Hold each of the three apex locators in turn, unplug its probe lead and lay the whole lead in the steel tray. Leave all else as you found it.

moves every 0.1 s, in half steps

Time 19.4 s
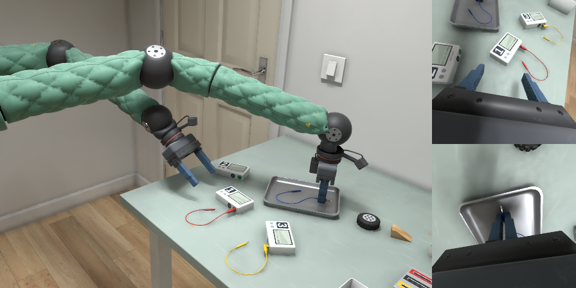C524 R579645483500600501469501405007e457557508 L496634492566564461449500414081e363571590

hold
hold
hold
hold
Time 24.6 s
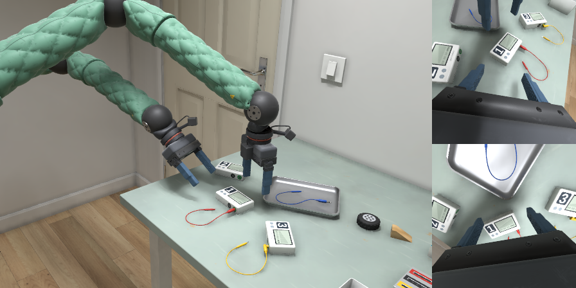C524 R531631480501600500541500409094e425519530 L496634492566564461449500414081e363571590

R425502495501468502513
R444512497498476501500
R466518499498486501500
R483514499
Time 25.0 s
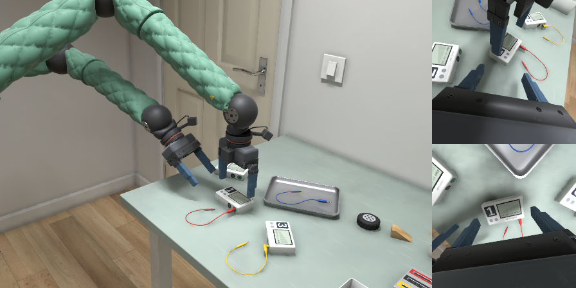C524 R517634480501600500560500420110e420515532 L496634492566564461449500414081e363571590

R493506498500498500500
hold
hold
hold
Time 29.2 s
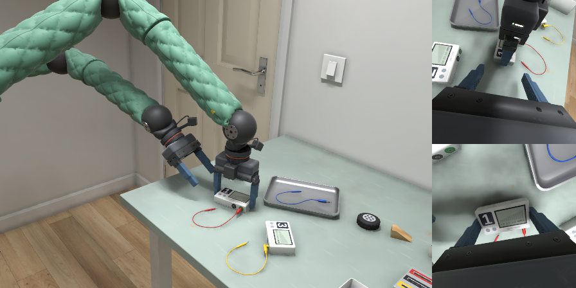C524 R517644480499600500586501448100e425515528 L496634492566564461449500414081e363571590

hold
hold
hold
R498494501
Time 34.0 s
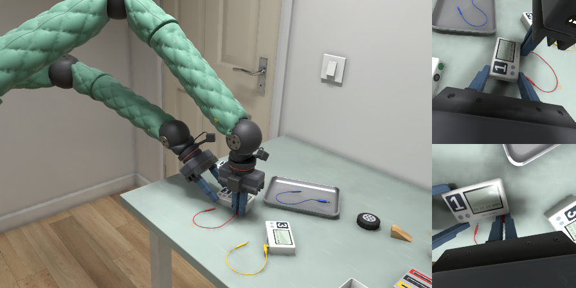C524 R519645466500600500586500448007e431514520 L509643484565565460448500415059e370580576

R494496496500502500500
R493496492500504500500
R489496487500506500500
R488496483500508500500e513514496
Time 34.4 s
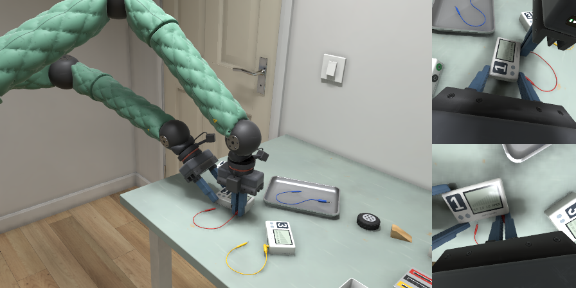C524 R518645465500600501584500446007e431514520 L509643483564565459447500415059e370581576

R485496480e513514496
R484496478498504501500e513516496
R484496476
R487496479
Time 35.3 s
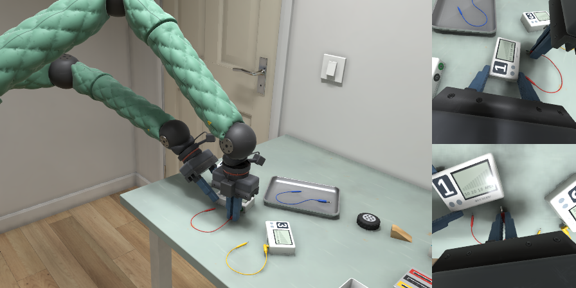C524 R515645459500600500583500444007e432512518 L509643484565565460448500415059e370580576

R497434499500514500500
R498406501500520500500e478486516 L496494499
R498392501500524500500e473482515
R497388499500526500500e473484515
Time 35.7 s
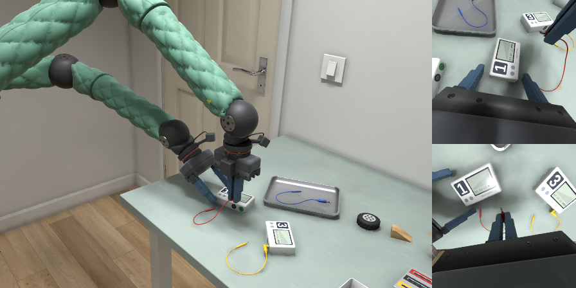C524 R515628459500600500574500433007e425506520 L509642484566564460448500415082e370580576

R497386499500526500500e471486516
R500384500500528500500e473486513
R500384500500528500500e477488512 L496492499
R503384503500530500500e482492510 L492468501
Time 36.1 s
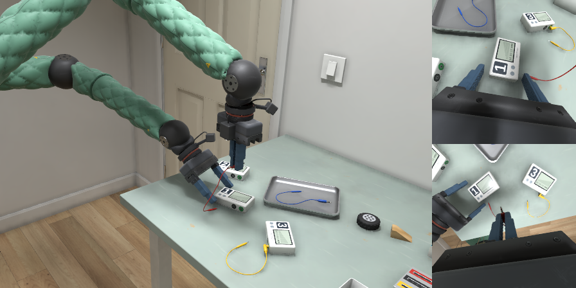C524 R515605459501600500560500420007e416500523 L509643484566564460448500415082e370580576

R511388509500530500500e490500509 L484444501500502500500
R532404521500534500500e509516508 L453440505499508498500
R553424533500538500500e527532506 L422450511497514499500
R574454545500538500500e547550503 L397470519497516497500
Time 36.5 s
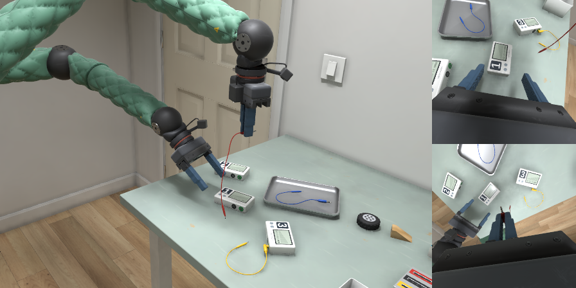C524 R522586463500600500539500408007e414499525 L501632486564563457444500417082e366574585

R587476554500538500500e561562499 L388488518497518497500
R592492556500536500500e569568492 L387496514497520497500
R594498555502536499500e572570487 L385496515497520499500
R594500555501536497500e573570480 L389498513497518499500
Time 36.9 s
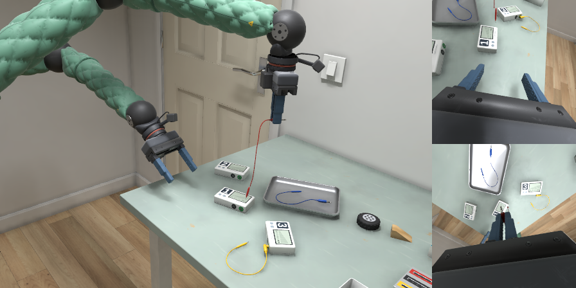C524 R541583475499600499513499401007e425510524 L478631490559561448434500425082e354572602

R594498555501534497500e573572474 L399500514499516496500
R596498557501536497500e579574464 L421510509499514498500
R595498557501534497500e581576457 L449516506497510499500
R591500552501534497500e580574449 L475514500
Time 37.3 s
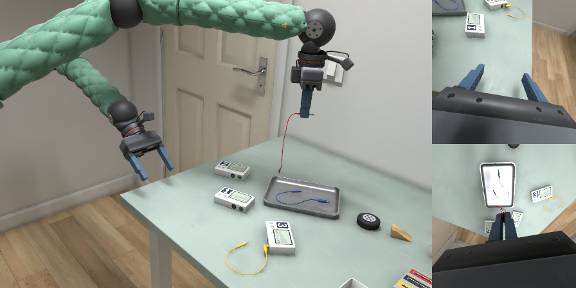C524 R561583486499600499487499401007e438522518 L462633492555559442427500431082e346574612

R579502548501530497500e576570443 L489506499500502500500
R560498535501522497500
R540496525501516497500
R517494513
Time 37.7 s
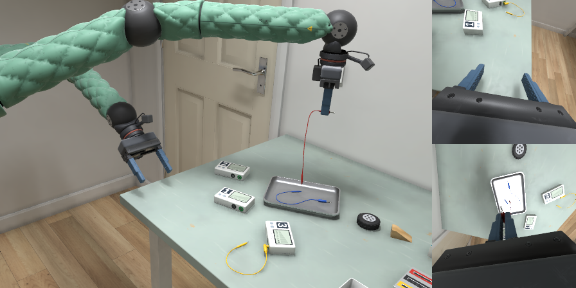C524 R575583494500600499470499405007e448530510 L462634492555560441427500432082e345575613

hold
hold
hold
hold
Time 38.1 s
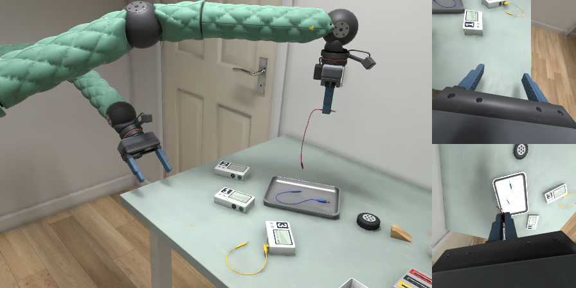C524 R576583495500600499469499405007e448531509 L461634492555559441427500432082e345575613

hold
R497498499 L497498499
R497496497 L497498499
R497496497
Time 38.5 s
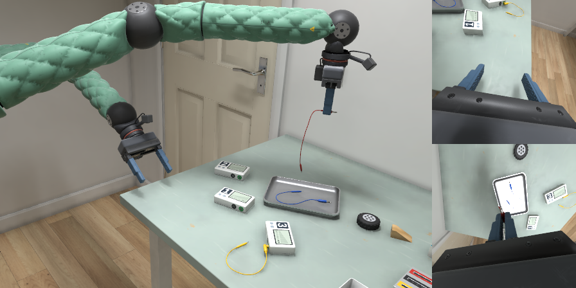C524 R576583495500600499469499405007e449531509 L462634492555560441427500432082e345575613

L497496497
hold
hold
hold
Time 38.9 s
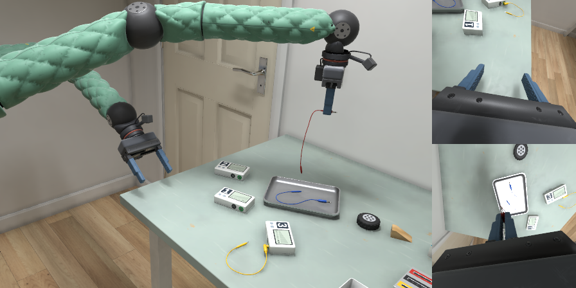C524 R576583495500600499469499405007e449531509 L462634492555560441427500432082e345575613

hold
hold
hold
hold
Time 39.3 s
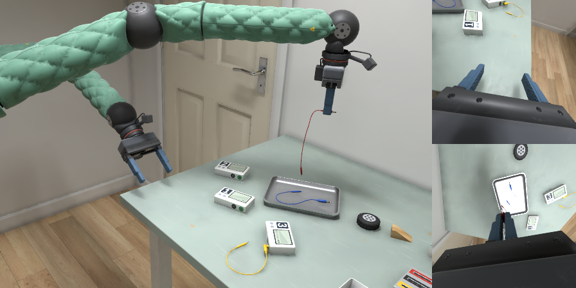C524 R576583495500600499469499405007e449531509 L462634492555560441427500432082e345575613

hold
hold
hold
hold
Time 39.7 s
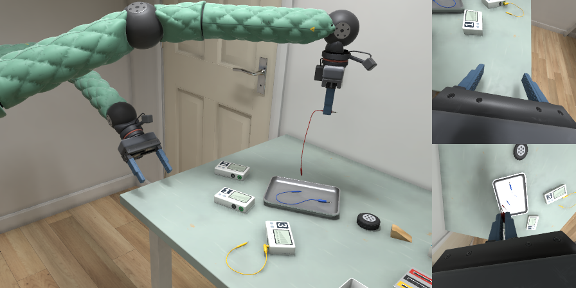C524 R576583495500600499469499405007e449531509 L462634492555560441427500432082e345575613

hold
hold
hold
R494496506500490500500
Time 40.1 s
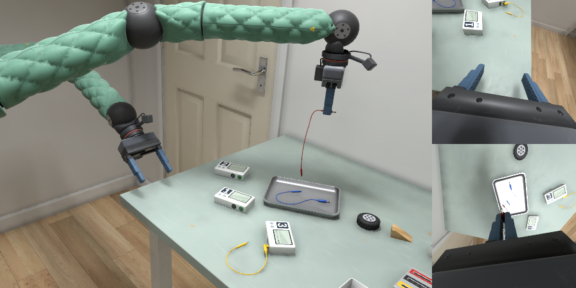C524 R576583495500600499469499405007e449531509 L462634492555560441427500432082e345575613

R490498514502480499500
R485504520502470499500
R484516522500468500500e508518499
R487548517500474500500
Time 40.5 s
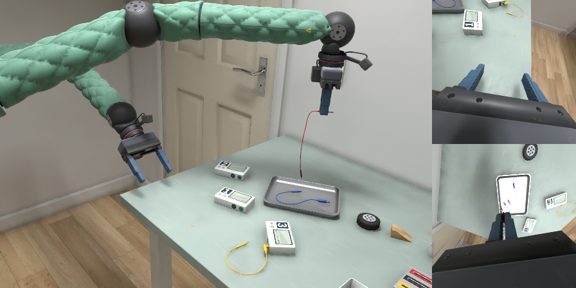C524 R575586498500600500487500401007e447530511 L462634492555559441427500432082e345575613

R492582509500482500500
R496602493500490500500
R496606482e525564500
R495606472e526564496
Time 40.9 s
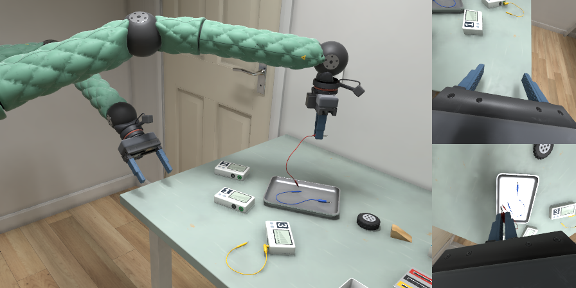C524 R574603498500600500496500400007e447538515 L462634492555560441427500432082e346575613

R496602468e529568491
R497604465e534576487
R502602468e536576480
R513598475e541582470
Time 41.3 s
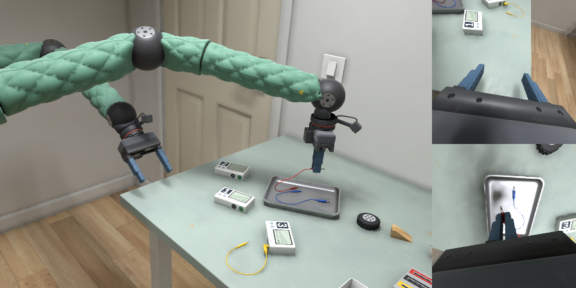C524 R574625492500600500496500400007e451548515 L462634492555560441427500432082e345575613

R522586484e541586464
R524566490e539580460
R518542498e532560462
R511522501e525550468
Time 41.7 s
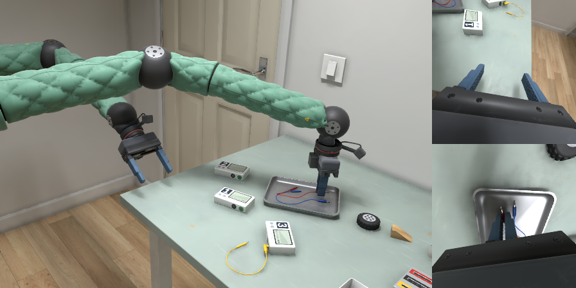C524 R579644489500600500496500400007e456559510 L462634492555560441427500432082e345575613

R503506501 L496496499
hold
hold
hold
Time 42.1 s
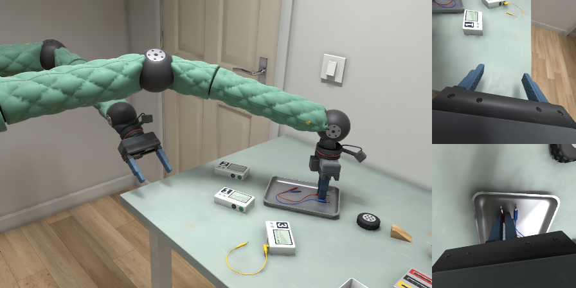C524 R580645489500600500496500400007e457560509 L462634492555559441427500432082e345575613

hold
hold
R496494501
hold
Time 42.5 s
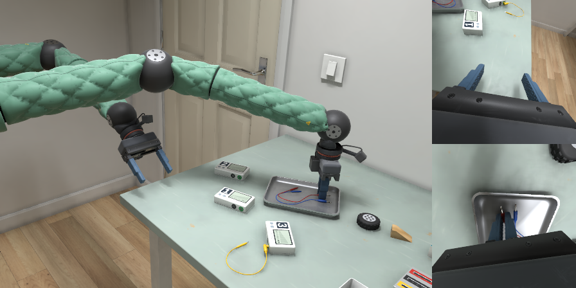C524 R580645489500600500496500400007e457560509 L462634492555560441427500432082e345575613

hold
hold
hold
hold
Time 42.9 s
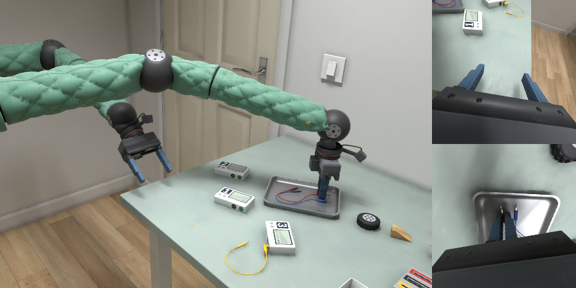C524 R580645489500600500496500400007e457560509 L462634492555560441427500432082e345575613

hold
hold
hold
hold
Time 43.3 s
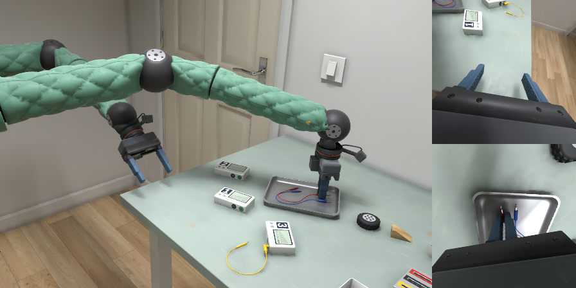C524 R580645489500600500496500400007e457560509 L462634492555560441427500432082e345575613

hold
hold
hold
hold
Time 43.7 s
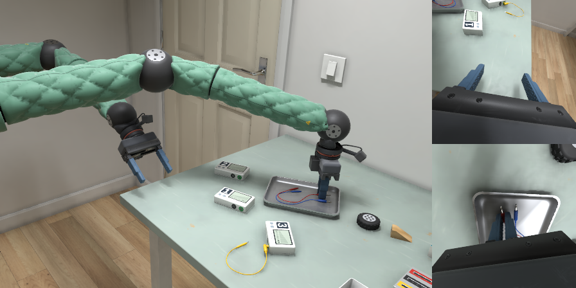C524 R580645489500600500496500400007e457560509 L462634492555560441427500432082e345575613

hold
hold
hold
hold
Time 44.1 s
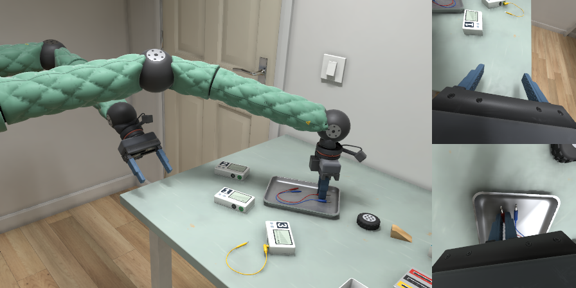C524 R580645489500600500496500400007e457560509 L462634492555560441427500432082e345575613

hold
hold
hold
hold
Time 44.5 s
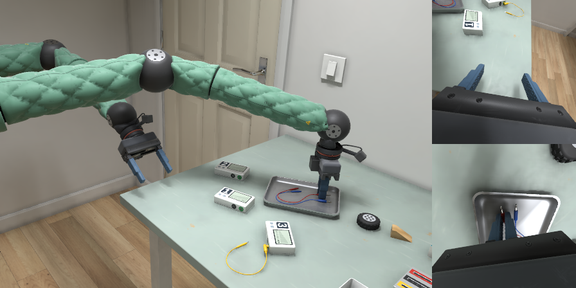C524 R580645489500600500496500400007e457560509 L462634492555560441427500432082e345575613

hold
hold
hold
hold
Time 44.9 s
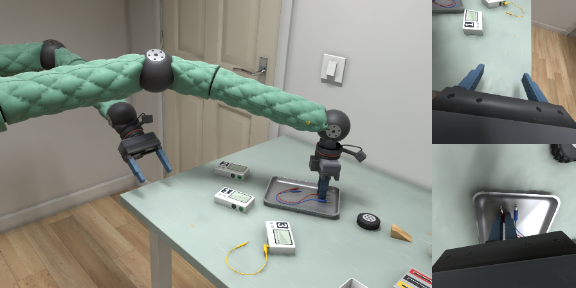C524 R580645489500600500496500400007e457560509 L462634492555560441427500432082e345575613

hold
hold
hold
hold
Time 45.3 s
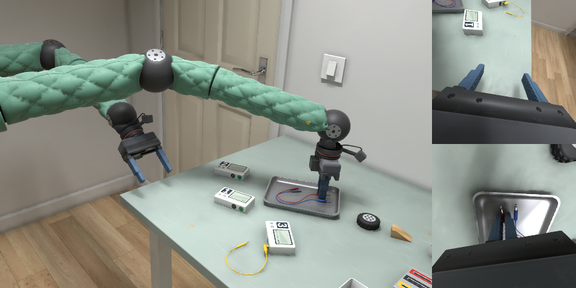C524 R580645489500600500496500400007e457560509 L462634492555560441427500432082e345575613

hold
hold
hold
hold
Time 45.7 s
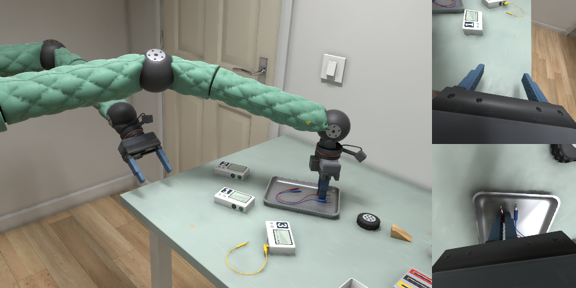C524 R580645489500600500496500400007e457560509 L462634492555560441427500432082e345575613

hold
hold
hold
hold
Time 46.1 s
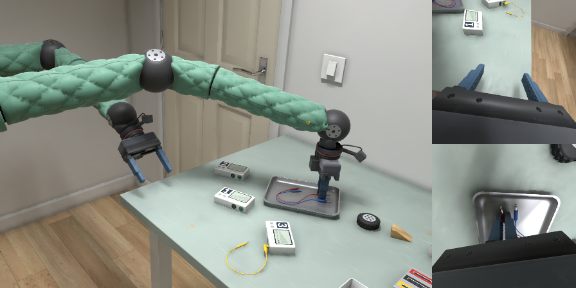C524 R580645489500600500496500400007e457560509 L462634492555560441427500432082e345575613

hold
hold
hold
hold
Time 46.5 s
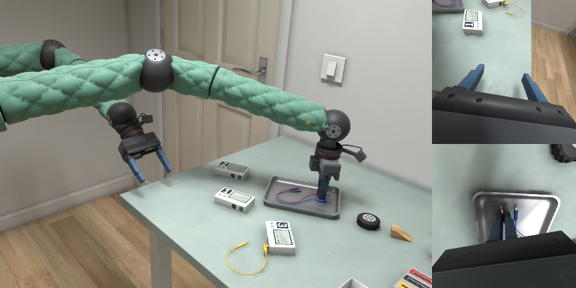C524 R580645489500600500496500400007e457560509 L462634492555560441427500432082e345575613

hold
hold
hold
hold
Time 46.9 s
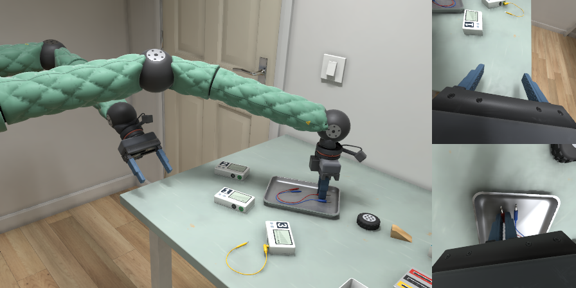C524 R580645489500600500496500400007e457560509 L462634492555560441427500432082e345575613

hold
hold
hold
hold
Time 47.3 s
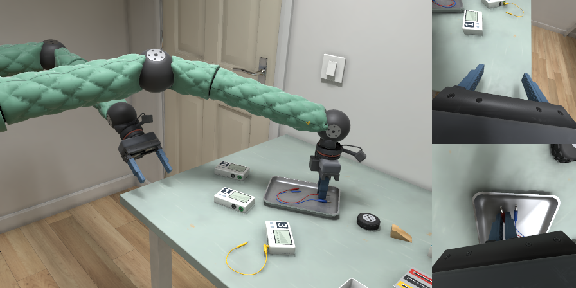C524 R580645489500600500496500400007e457560509 L462634492555560441427500432082e345575613

R496496499500500500511
hold
hold
hold
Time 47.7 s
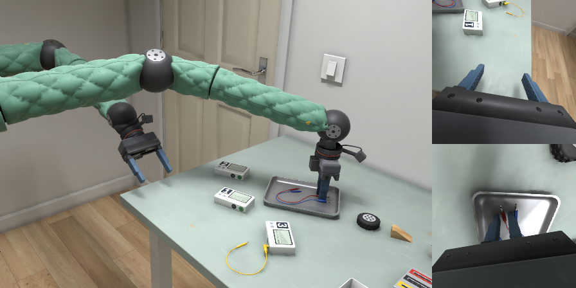C524 R580645489500600500496500400018e457560509 L462634492555560441427500432082e345575613

hold
hold
hold
R497468499 L507494483501492502500
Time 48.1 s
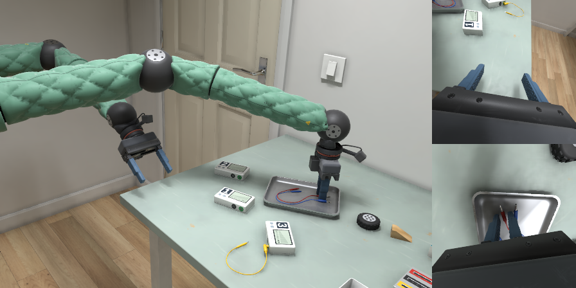C524 R580645489500600500496500400018e457560509 L462634492555560441427500432082e345575613

R494442494 L518492465504486505500
R479426475e498472494 L527488443506480506500
R462434454e492462501 L534488436506474506500
R447456435e489466506 L533490434506474506500
